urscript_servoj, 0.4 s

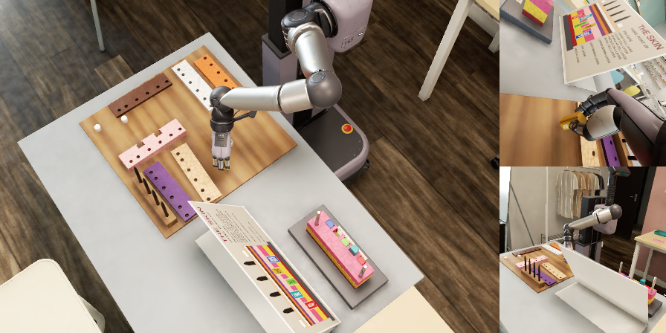R joints 114 20 -81 129 120 -76 -117, 185 -511 78, 0 0 -100, 75 -67 0, 13, tips 13 28 104, 18 53 105, 3 53 105, -10 48 102. Torso joints 736. Base. Camera 865 -874 1576, -37 24 -90, 58 81 -2
servoj([1.9817, 0.3526, -1.4071, 2.2508, 2.0963, -1.3321, -2.0476])
rq_move(215)
set_thumb([0.013, 0.028, 0.104])
set_index([0.018, 0.053, 0.105])
set_middle([0.003, 0.053, 0.105])
set_ring([-0.010, 0.048, 0.102])
set_torso([0.736])
set_base([0.000, 0.000, 0.0000])

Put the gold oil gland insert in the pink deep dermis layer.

servoj([2.0124, 0.0362, -1.5575, 2.2432, 1.9225, -1.2190, -1.5968])
rq_move(255)
set_thumb([0.014, 0.038, 0.100])
set_index([0.018, 0.046, 0.103])
set_middle([0.003, 0.049, 0.104])
set_base([0.000, 0.000, 0.0002])
